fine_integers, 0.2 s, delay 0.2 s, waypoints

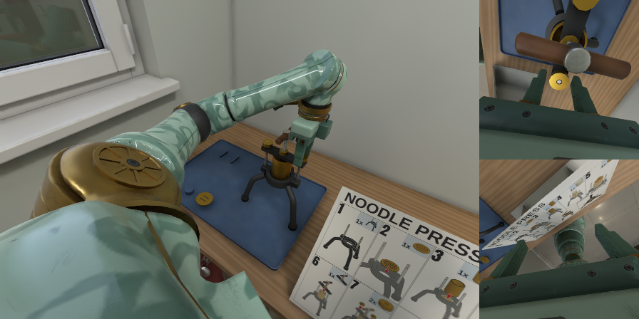R 457 2 1227, 0 0 -100, 0 -100 0, 110. L 448 380 1090, -1 0 -100, 91 40 0, 40. Base. Camera 86 74 1455, 38 66 -64, 87 -50 0
45676,180,122687,31411,8,-21,11000,44756,37954,109040,-17123,-26268,7,4015,0,0,0

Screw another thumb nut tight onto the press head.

45688,207,122689,31410,9,-15,11000,44744,37968,109112,-3863,-31162,28,4015,29,55,0
